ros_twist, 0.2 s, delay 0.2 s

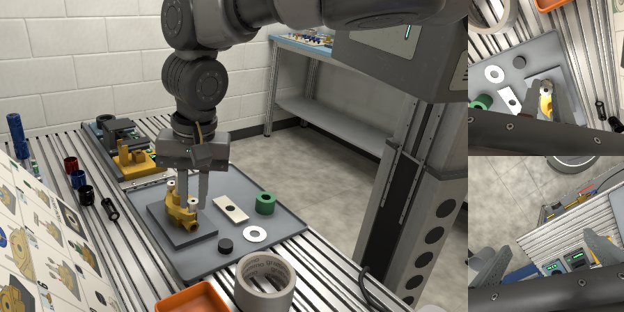R 412 -330 1129, 0 0 -100, 0 100 0, 110. L 561 170 970, 0 0 -100, 95 -31 0, 19. Base. Camera 656 652 1325, -28 -83 -48, -96 29 6

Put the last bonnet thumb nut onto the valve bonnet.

right_twist: {linear: {x: 0.000, y: 0.000, z: 0.000}, angular: {x: 0.00, y: 0.00, z: 0.00}}
right_gripper: {position: 0.110}
left_twist: {linear: {x: -0.004, y: -0.052, z: -0.049}, angular: {x: 0.00, y: 0.01, z: 0.80}}
left_gripper: {position: 0.000}
cmd_vel: {linear: {x: 0.000, y: 0.000}, angular: {z: 0.00}}
